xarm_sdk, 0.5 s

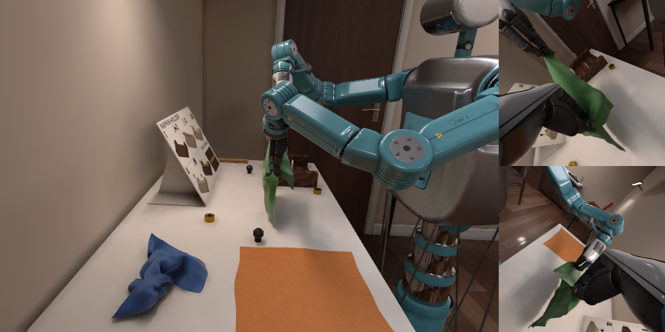R 508 -92 292, 0 0 -100, 12 99 0, 0, tips 16 38 124, 17 50 125, 4 47 125. L 532 68 173, 0 0 -100, -3 100 0, 0, tips 14 -38 125, 18 -51 126, 4 -52 125. Base. Camera 605 895 436, 0 -95 -30, -100 -2 4
right.set_servo_cartesian([507.5, -92.0, 291.6, -180.0, -0.1, 172.9])
right.set_gripper_position(0)
right.move_thumb(15.7, 38.0, 123.9)
right.move_index(16.9, 50.1, 125.3)
right.move_middle(3.6, 47.1, 124.7)
left.set_servo_cartesian([532.3, 67.6, 173.0, -179.9, -0.2, -178.3])
left.set_gripper_position(0)
left.move_thumb(13.7, -37.5, 125.4)
left.move_index(18.2, -51.0, 125.6)
left.move_middle(4.1, -51.8, 125.2)
base.move(0.0, 0.0, 0.0)

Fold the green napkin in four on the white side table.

right.set_servo_cartesian([507.5, -91.9, 291.7, -180.0, -0.1, 172.9])
right.set_gripper_position(2)
right.move_thumb(16.9, 53.0, 118.1)
right.move_index(19.6, 36.7, 120.1)
right.move_middle(4.3, 43.9, 122.6)
left.set_servo_cartesian([532.3, 67.7, 172.9, -179.9, -0.2, -178.3])
left.move_thumb(16.6, -59.0, 117.1)
left.move_index(19.4, -36.8, 119.5)
left.move_middle(4.5, -45.9, 122.2)
